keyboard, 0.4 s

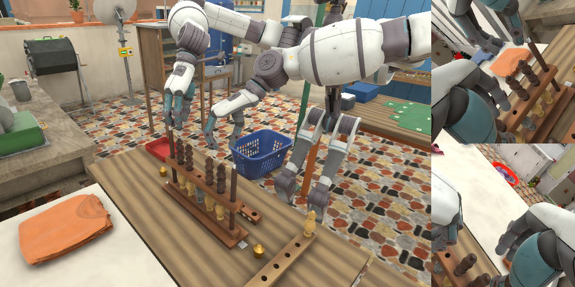R -110 317 723, -7 100 -4, -37 -6 -93, 34, tips 22 31 153, 34 85 155, 10 85 154. L 25 373 680, -7 99 -8, 96 9 27, 34, tips 21 -31 153, 34 -86 154, 9 -85 154. Base. Camera 623, 0 49 87, 100 0 0

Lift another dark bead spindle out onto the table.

R> d20 f18 s29 k1 j1 L> a7 r39 s75 k1
